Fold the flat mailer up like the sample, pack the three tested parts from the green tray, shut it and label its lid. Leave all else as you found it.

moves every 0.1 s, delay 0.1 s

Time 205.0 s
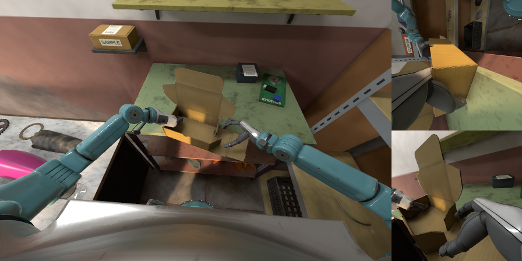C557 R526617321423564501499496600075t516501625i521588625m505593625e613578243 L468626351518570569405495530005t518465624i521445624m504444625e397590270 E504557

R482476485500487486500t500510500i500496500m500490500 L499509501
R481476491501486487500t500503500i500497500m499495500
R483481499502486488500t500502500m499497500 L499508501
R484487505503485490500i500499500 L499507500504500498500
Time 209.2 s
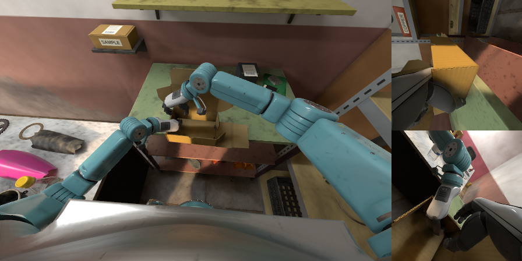C557 R475606343502598520400500509051t515514625i521580625m504580625e559561298 L466626345498568573400497500006t517464624i520444624m504443625e401598256 E504557

R500505499490504501500 L500506500
R500505499491503501500 L500505501
R500506501494503501500 L500504503
R500506503 L500503504
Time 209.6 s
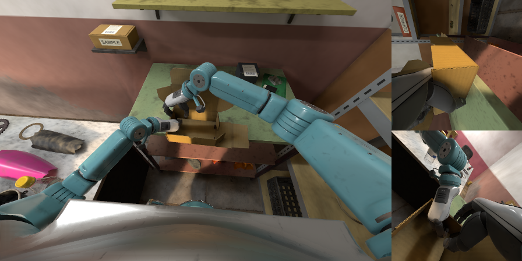C557 R475608342501600506401500515051t515514625i521580625m504580625e557562297 L467626345498569573400497500006t517464624i520444624m504443625e401598256 E504557

R501507503499500500500 L500503504
R502508502
R503510501m500502501 L500502503
R504512501 Li500504498
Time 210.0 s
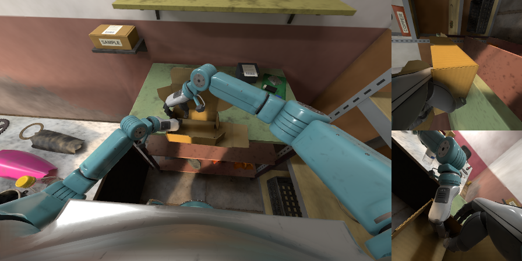C557 R474609343500600505401499515050t515514625i521579625m504578624e556562297 L466626345497569572400496500006t518464624i521444624m504443625e401598257 E504557

R504512501i501500501
R504512500i501500501
Rm500503502
hold
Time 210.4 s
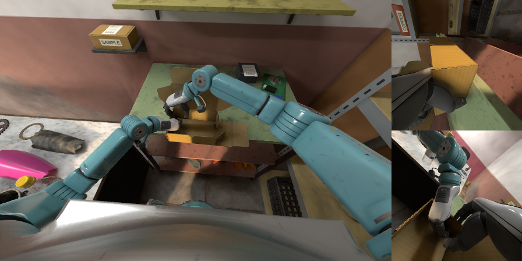C557 R475609343498600506401497515051t515513625i521580625m504579625e557563297 L466626345496570571400496499006t519464624i521444624m504443625e401598257 E504557

hold
R503513500
hold
R503514499
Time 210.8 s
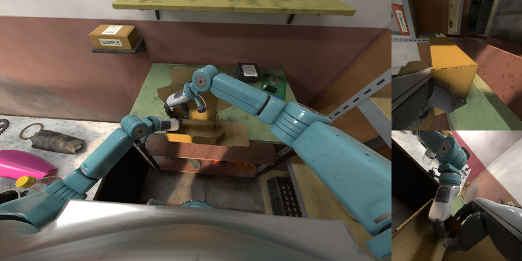C557 R475609343498600506401497515052t515513625i521581625m504579625e557563297 L466626346496570571400496499006t519464624i521444623m504443625e401598258 E504557

R504516499i501498501
R504518499
R505519499m499503501
Ri501498500
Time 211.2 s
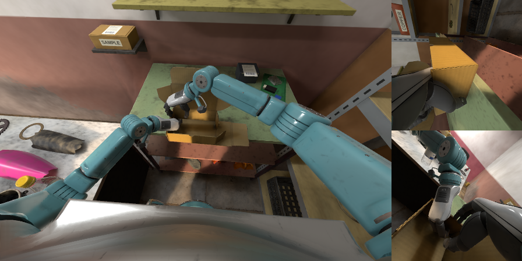C557 R475609344496600506401495516052t515513625i521581626m504579626e557564297 L466627346496570571400495499006t519464624i521444623m504443625e401598258 E504557

hold
R504519499
hold
hold
R505519498i501497501
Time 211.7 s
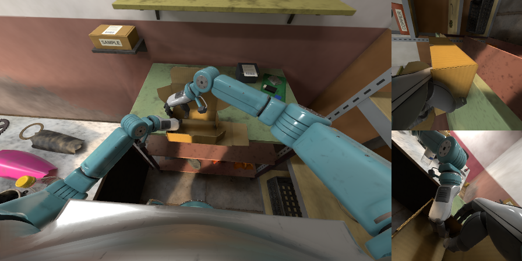C557 R475609344496600506401495516052t515513625i521581625m504579625e557564297 L466627346496571571400495499006t519464624i521444623m504443625e401598258 E504557

Ri501496501
R505521498
R505523498
R506524497m500503500
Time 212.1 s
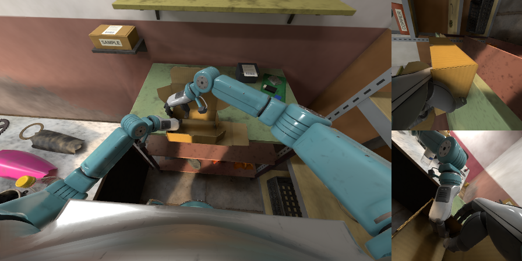C557 R475609344495600506401494516052t515513625i521581625m504580625e558564297 L466627346496571571400495499006t519464624i521444623m504443625e401598258 E504557

R506526497i501495500e498502499 Lt497489496i499504499
R506526497
hold
Rm501503501
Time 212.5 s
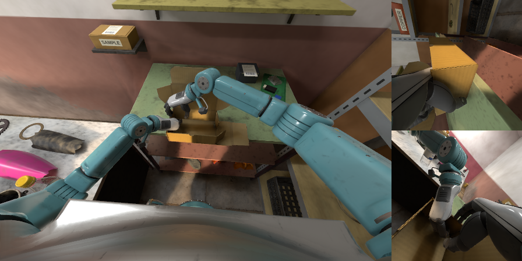C557 R475610344494600506402493516053t515513625i521582625m504580625e558564297 L466627346496571570400495498006t519464624i521444624m504443625e401598258 E504557

Ri502493501
Rm501502501
hold
Rt500503500i501494501m500499501 Lt497486495i500506498m501505498
R505524496t500508500i500491501m500492501 Lt499474489i499514494m501509496
R505521497t500511500i500488501m500489500 Lt500466483i499519491m501512494
R503515498t500504500m500494500
R503508500498498492500t500504500i501488500m500495499 Lt500466482i499519491m500512494
